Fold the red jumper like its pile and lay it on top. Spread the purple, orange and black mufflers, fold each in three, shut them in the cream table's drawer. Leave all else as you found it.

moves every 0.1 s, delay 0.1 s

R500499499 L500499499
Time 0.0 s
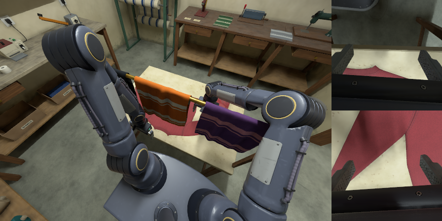C556 R558666355500600500413500548110e579563293 L467672325500600500413500549110e451538315 E530556

E491498
E469494
E436488
E403482
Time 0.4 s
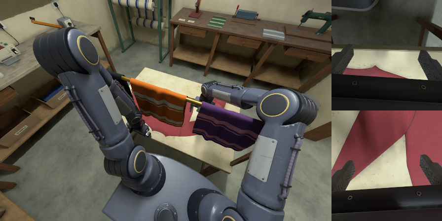C555 R545667360500600500408500539110e572564300 L457673320500600500408500539110e442538308 E524555

E376477
E362474
E359474
E372476
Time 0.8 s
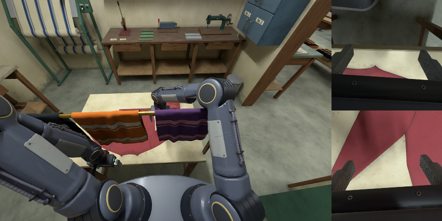C549 R471669362500600500401500485110e525566326 L418675282500600500401500485110e411540264 E492549

E396481
E431487
hold
hold
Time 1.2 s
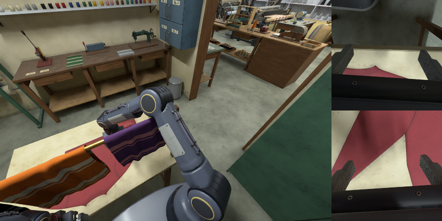C545 R426670342500600500413500450110e489567327 L405676248500600500413500450110e404542229 E471545

hold
hold
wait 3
E490498
E466493
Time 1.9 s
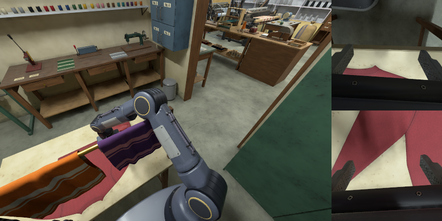C545 R424670340500600500414500449110e488567327 L404676246500600500414500449110e405542227 E470545

E433487
E400480
E377475
E368473
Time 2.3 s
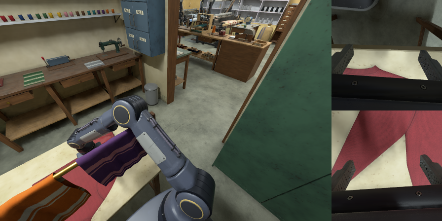C543 R401671320500600500428500431110e466568321 L403677224500600500428500431110e408543205 E457542

E375475
E399480
E435487
hold
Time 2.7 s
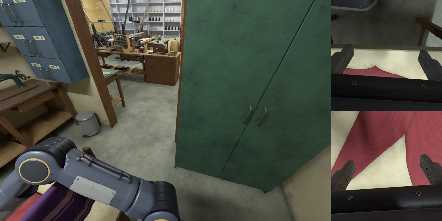C536 R368674250500600500477500403110e422571286 L421680170500600500476500403110e435545157 E424536

hold
hold
hold
hold
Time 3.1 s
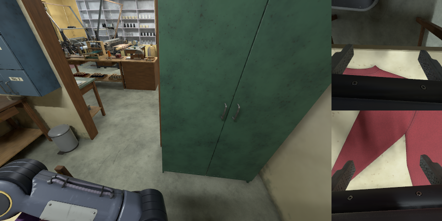C535 R367674240500600500484500401110e418571280 L426680164500600500484500401110e441545152 E420535

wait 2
E509499
E530497
E558494
E588491
E616489
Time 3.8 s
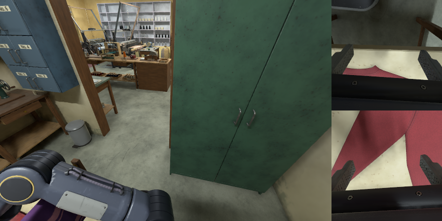C534 R372674266500600500465500406110e430572295 L415680180500600500464500407110e427546165 E431534

E639486
E657485
E666484
E668483
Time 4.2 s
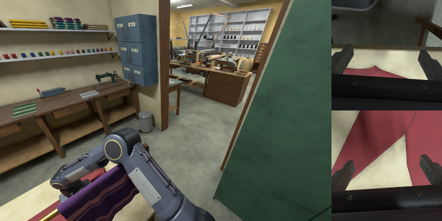C530 R420676335500600500416500446110e484573324 L404682240500600500416500446110e405547221 E468530

E661484
E648485
E629487
E602490
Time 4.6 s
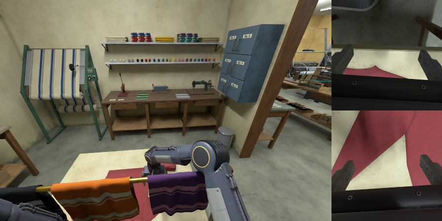C527 R495677361500600500400500502110e541574316 L428683292500600500400500502110e418549275 E502527

E571493
hold
hold
hold
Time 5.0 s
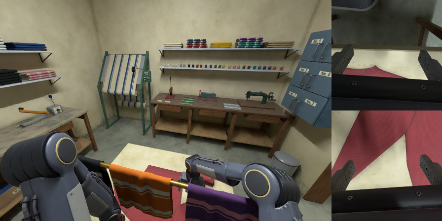C525 R536678356500600500405500532110e567575299 L451684311500600500405500532110e437549298 E520525

hold
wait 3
E504500
E521503
E549507
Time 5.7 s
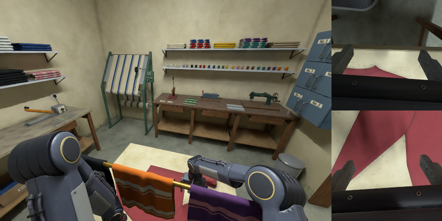C525 R538678356500600500406500534110e568575298 L453684312500600500406500534110e438549299 E520525

E583513
E614518
E636521
E646522
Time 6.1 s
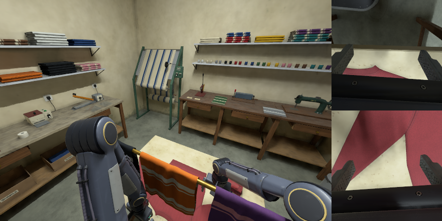C528 R580677336500600500423500564110e589574271 L485683323500600500423500564110e467548317 E541528

E643522
E629520
E603516
E569511
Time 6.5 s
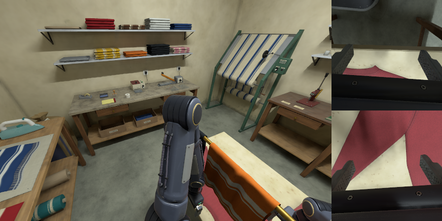C534 R628675273500600500472500596110e599572215 L542681316500600500473500596110e524546321 E575533

hold
hold
hold
hold
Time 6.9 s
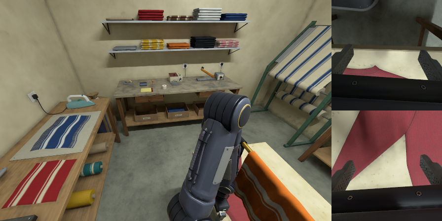C535 R634674250500600500490500599110e595571198 L557680308500600500490500600110e540545316 E585535

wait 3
E492501
E472504
E443510
E412515
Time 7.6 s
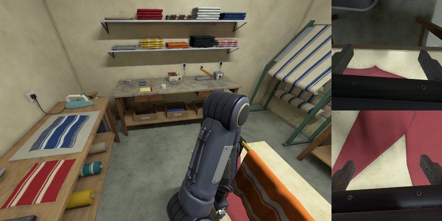C536 R633674258500600500484500599110e597571204 L553680311500600500484500599110e535545318 E582536

E383521
E360525
E346527
E340528
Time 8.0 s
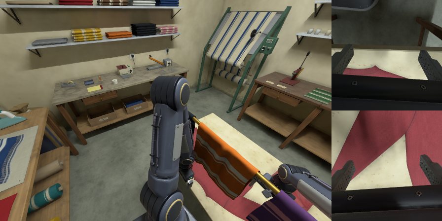C541 R602672318500600500439500579110e596569253 L506678327500600500439500579110e487543324 E553541

E343527
E355526
E378522
E408516
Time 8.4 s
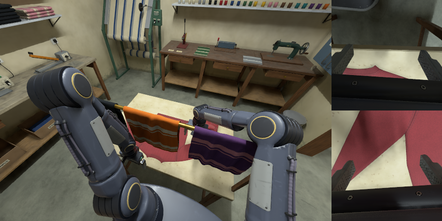C547 R526669363500600500403500525110e561566308 L445675311500600500403500525110e431541297 E515547

E441510
L501500499
hold
hold
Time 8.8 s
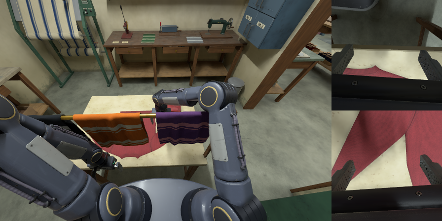C550 R491668365500600500400500499110e539565321 L426675294500600500400500500110e417540278 E500550

hold
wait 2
L501499499
R501496499e500497500 L501496499e500497500
R501489499e500490500 L501489499e500490501
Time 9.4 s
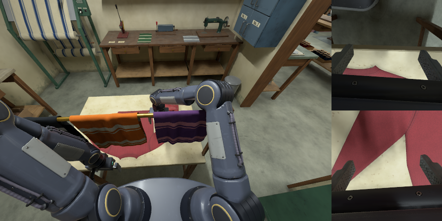C550 R490668365500600500400500499110e538565322 L426674294500600500400500499110e416539277 E500550

R501483499e500484501 L501482499e500483502
R501481499e500482501 L500481499e500481502
R501486499e500487501 L500486499e500487502
hold
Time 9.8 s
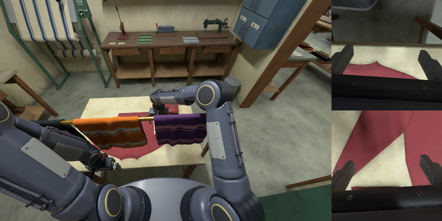C550 R490668365500600500400500499110e538565322 L426674294500600500400500499110e416540277 E500550

hold
hold
hold
hold
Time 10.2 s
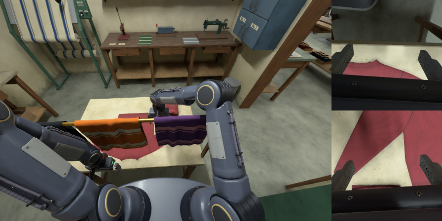C550 R490668365500600500400500499110e538565322 L426675294500600500400500499110e416540277 E500550

R501489499 L501499499
R501479499
R501470499
R501467499
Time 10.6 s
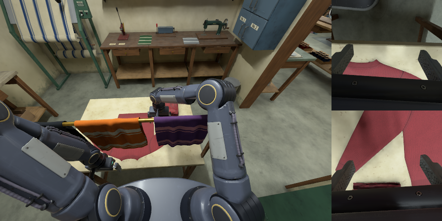C550 R490664365500600500400500499110e539563320 L426674294500600500400500499110e416540277 E500550

R500461499
R500460498
R501459498
R502459499
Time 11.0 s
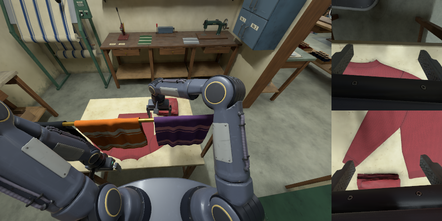C550 R490647365500600500400500499110e542555314 L426674294500600500400500499110e416540277 E500550

R501462499
R500465499
R501479499
R502492499
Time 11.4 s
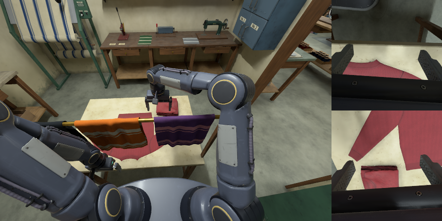C550 R490631365500600500400500499110e543552311 L426674294500600500400500499110e416540277 E500550

hold
hold
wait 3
R501499498
hold
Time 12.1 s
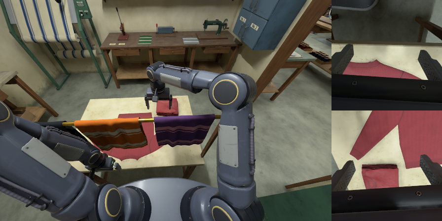C550 R490631365500600500400500499110e543552311 L426674294500600500400500499110e416540277 E500550

hold
hold
R501488499
R501474499
R501461499
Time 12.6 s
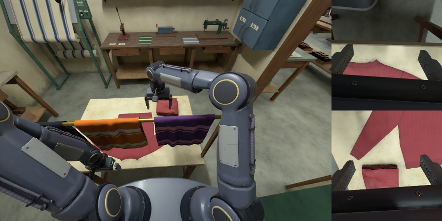C550 R490628365500600500400500499110e544550309 L426674294500600500400500499110e416540277 E500550

R502455498
R503453498
R506453499
R509452498
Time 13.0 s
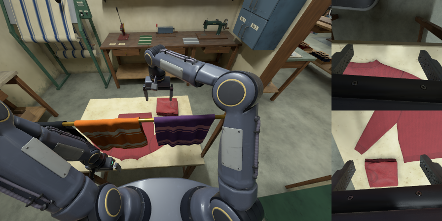C550 R491609365500600500400500499110e544547306 L426674294500600500400500499110e416540277 E500550

R512454496
R513456494
R513460493
R511466493
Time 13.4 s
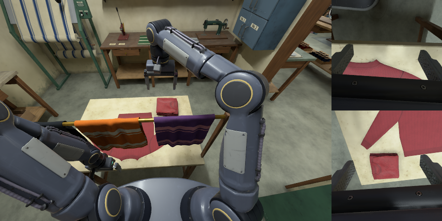C550 R496590363500600500400500499110e544545303 L426674294500600500400500499110e416540277 E500550

R509474494
R506486496
hold
hold
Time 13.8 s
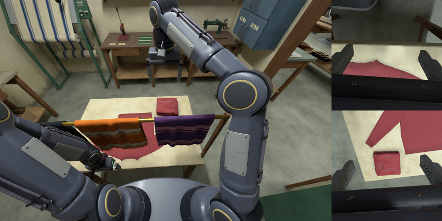C550 R499581362500600500400500499110e544544302 L426674294500600500400500499110e416540277 E500550

hold
R510499493
R520498486e523490488
R530496479e532487481
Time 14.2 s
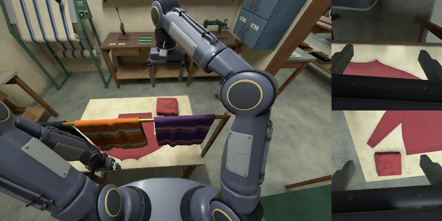C550 R502581359500600500400500499110e549542299 L426675294500600500400500499110e417540277 E500550

R536496475
R538497473
R539498472
R538498471
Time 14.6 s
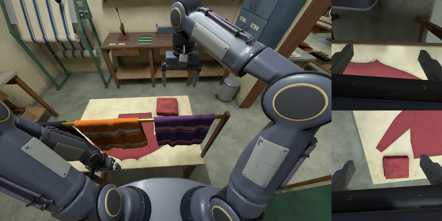C550 R518580349500600500400500499110e563536287 L426674294500600500400500499110e416540277 E500550

R538498471
R536498471500500500500
R537499470
R537499469
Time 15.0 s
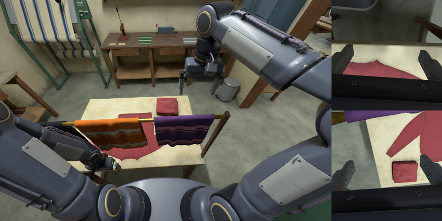C550 R533579337500600501400500499110e574533271 L426674294500600500400500499110e416540277 E500550

R538500467
R538501466
R539501464
R538501464
